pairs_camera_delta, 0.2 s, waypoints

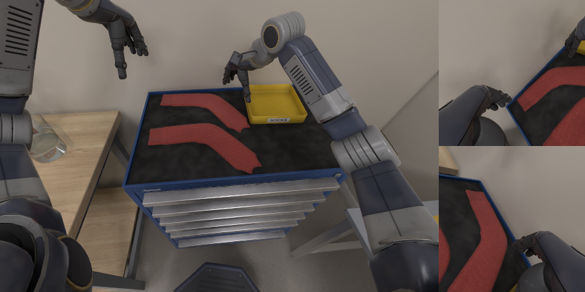R 57 -187 595, 1 57 82, -58 -66 48, 96, tips 15 -12 123, 21 106 124, 4 106 125, -13 107 122, -28 104 102. L -207 -204 433, 0 64 77, -12 76 -64, 96, tips 15 12 123, 21 -106 124, 4 -106 125, -12 -107 122, -28 -104 102. Base. Head 7 50. Camera 662, 0 -64 -77

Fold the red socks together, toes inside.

R: position x=-4 y=+17 z=+10 rotation rx=-2.6 ry=-1.1 rz=+0.9 thumb thumb_x=+0 thumb_y=+0 thumb_z=+0 index index_x=+0 index_y=+0 index_z=+0 middle middle_x=+0 middle_y=+0 middle_z=+0 ring ring_x=+0 ring_y=+0 ring_z=+0 | L: position x=+0 y=+0 z=+0 rotation rx=+0.0 ry=-0.1 rz=+0.1 | base forward=+0 left=+0 turn_left=+0.0
